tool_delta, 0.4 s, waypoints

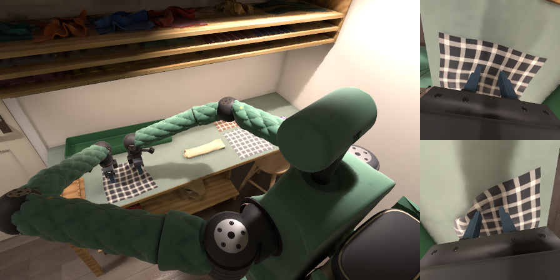R -350 997 824, 0 100 0, 44 0 -90, 38. L -480 997 761, 0 100 0, -44 0 90, 39. Base. Camera 1045, 3 68 74, 100 -4 0

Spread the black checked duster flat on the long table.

R494499535 L499502535 B500500500
